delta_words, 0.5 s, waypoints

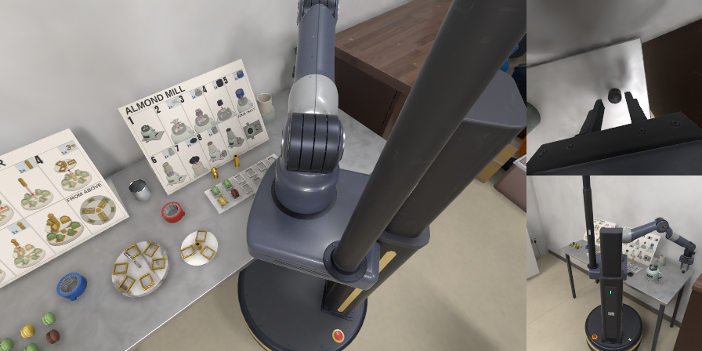R 161 708 1013, 0 100 0, 77 0 64, 40. Base. Camera 747, -2 79 61, 100 2 0

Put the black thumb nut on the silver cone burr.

R down 20 away 1 tipaway 0 B500500500
